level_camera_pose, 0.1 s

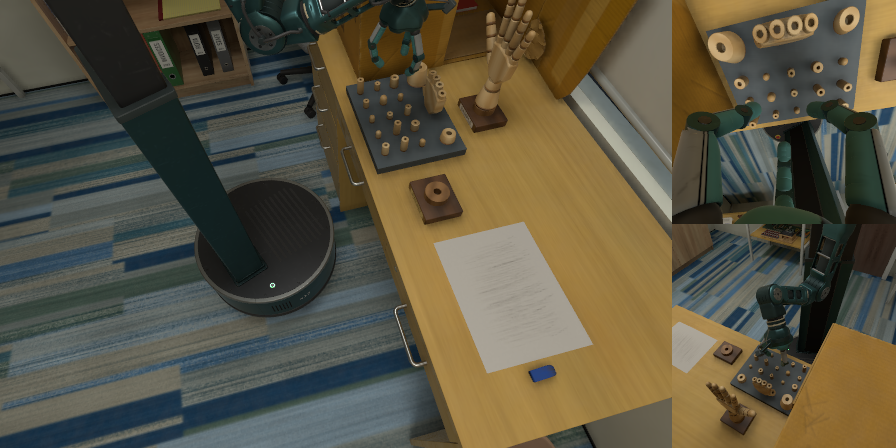R 124 581 749, 0 100 0, -45 0 -89, 62, tips 0 -39 152, 34 20 152, -34 20 152. Base. Camera 1512, -3 87 48, 100 3 0
R531645437500600500455500411062t500500500i500500500m500500500 B500500500

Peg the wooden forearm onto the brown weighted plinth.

R537648446500600500455500411062
